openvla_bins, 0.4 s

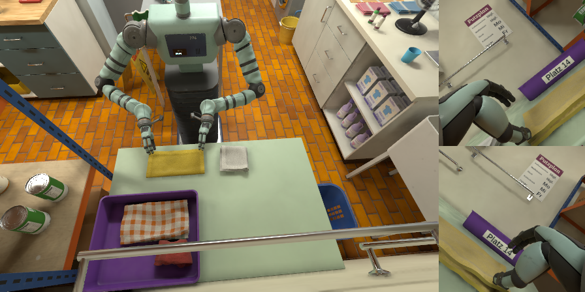R -313 18 936, 25 93 27, 6 26 -96, 47, tips 12 10 105, 18 70 105, 3 69 106. L -88 -1 953, -16 95 26, -6 -27 96, 51, tips 12 -8 104, 18 -71 105, 3 -71 105. Base. Camera 1716, 1 -50 -86

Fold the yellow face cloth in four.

127 114 124 128 128 128 201 128 122 128 128 133 128 128 134 128 131 116 124 128 128 128 201 128 132 128 128 124 128 128 123 128 128 128 128
